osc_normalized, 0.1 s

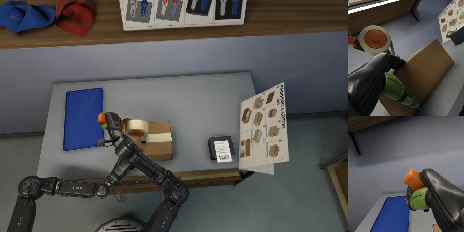R 624 -63 309, 38 76 -52, 91 -21 36, 0, tips 15 60 105, 20 37 72, 5 40 65, -9 34 62, -16 25 73. L 492 -205 81, 56 -47 -68, -52 44 -73, 96, tips 15 9 124, 21 -104 125, 4 -105 125, -12 -103 122, -28 -100 104. Base. Camera 168 -369 1237, 44 -3 -90, -6 -100 1

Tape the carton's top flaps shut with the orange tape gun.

[0.001, 0.101, -0.006, -0.007, 0.000, 0.001, 1.00, 0.000, 0.000, 0.000, 0.000, 0.000, 0.000, 0.000, 0.000, 0.000, 0.000, 0.000, 0.000, 0.000, 0.000, 0.000, 0.002, 0.001, -0.004, 0.000, 0.000, 0.000, -0.72, 0.000, 0.000, 0.000, 0.000, 0.006, 0.001, 0.000, 0.000, 0.000, 0.000, 0.000, 0.000, 0.000, 0.000, 0.000, 0.000, 0.000, 0.000]
